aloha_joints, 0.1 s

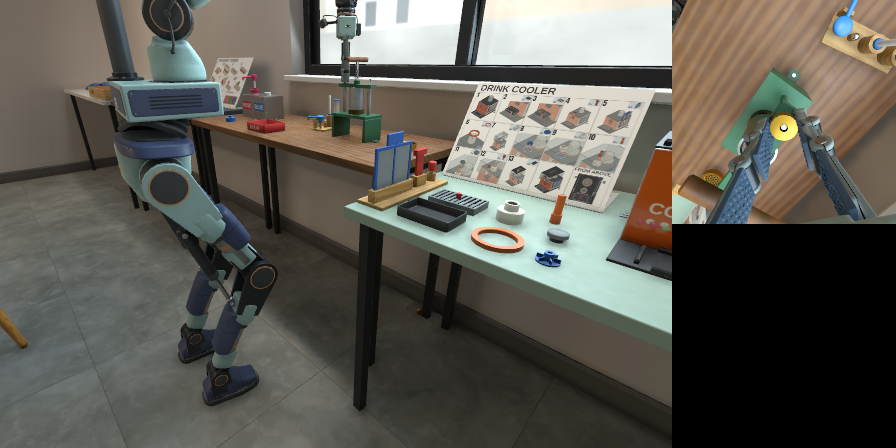R joints 17 46 41 75 -30 70 -125, 614 65 997, 0 0 -100, 51 86 0, 27. Torso joints 363. Base. Camera -201 -1029 1036, 53 74 -42, 82 -58 0
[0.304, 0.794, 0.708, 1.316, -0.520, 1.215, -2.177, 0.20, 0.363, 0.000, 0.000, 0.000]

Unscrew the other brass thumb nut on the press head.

[0.354, 0.823, 0.801, 1.318, -0.591, 1.239, -2.601, 0.00, 0.363, 0.000, 0.000, 0.000]
